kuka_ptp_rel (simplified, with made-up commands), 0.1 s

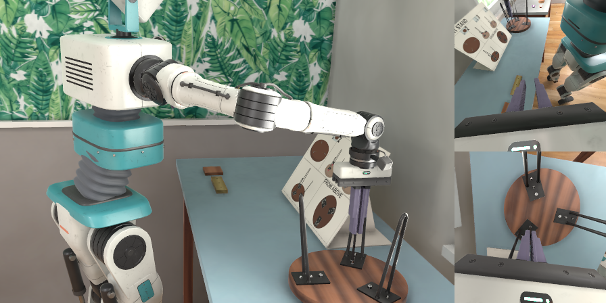R joints 22 89 -33 81 -89 78 111, 359 -616 126, 0 0 -100, -87 50 0, 4. L joints 80 73 -75 106 130 -78 111, 386 205 288, -13 -70 -71, -98 18 0, 24. Torso joints 392. Base. Camera -637 -1308 666, 61 74 -29, 77 -63 3

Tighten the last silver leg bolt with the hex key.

R: PTP_REL {A1 -0.05, A2 0.01, A3 0.04, A4 0.06, A5 -0.04, A6 0.01, A7 10.18}
R: GRIP(0.3)
